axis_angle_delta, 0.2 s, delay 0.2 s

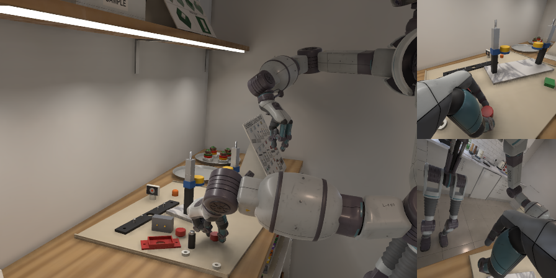R 476 -17 1032, 0 0 -100, -69 72 0, 17, tips 22 32 153, 23 84 154, 9 54 92. L 574 468 855, -19 -45 -87, -93 37 1, 13, tips 22 -35 153, 23 -81 155, 9 -55 86. Base. Camera 303 1468 1327, 28 -94 -19, -95 -30 5

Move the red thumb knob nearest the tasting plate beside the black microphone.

right position: 0.0 0.0 0.0; gripper: 1.7; thumb: 0.0 0.0 0.0; index: 0.0 0.1 0.0; middle: 0.0 0.0 0.0
left position: -0.1 0.0 -0.5; rotation: 0.98 0.03 0.17 0.1; gripper: 0.0; thumb: 0.0 -0.3 -0.1; index: 0.0 0.3 -0.1; middle: 0.0 0.0 0.0
base: 0.0 0.0 0.0
